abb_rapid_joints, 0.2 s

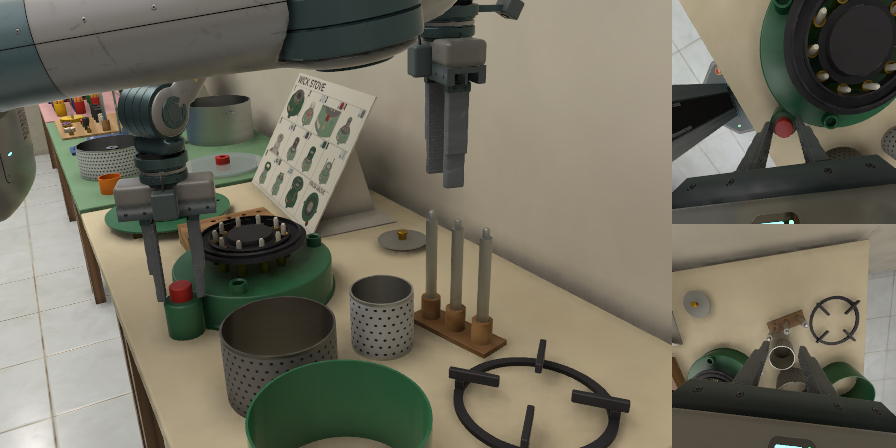R joints 98 33 -90 91 -84 94 -117, 655 -181 1041, 0 0 -100, -9 -100 0, 54. L joints 111 -9 -124 132 81 -49 -137, 306 -48 870, -1 0 -100, 99 -10 0, 43. Torso joints 707. Base. Camera 321 -879 1274, 24 90 -37, 96 -28 -5
T_ROB_R: MoveAbsJ [97.7,33.1,-89.8,90.6,-83.6,94.2,-116.9], vmax, fine, tool0;
T_ROB_R: g_MoveTo 54.3;
T_ROB_L: MoveAbsJ [110.9,-8.9,-123.9,132.3,80.6,-48.7,-137.4], vmax, fine, tool0;
T_ROB_L: g_MoveTo 43.4;
Set_torso [707.4];
Set_base [0.0,0.0,0.0];

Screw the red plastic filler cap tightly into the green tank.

T_ROB_L: MoveAbsJ [108.1,-7.0,-121.8,132.5,80.0,-52.8,-102.1], vmax, fine, tool0;
Set_base [0.0,-0.1,0.0];
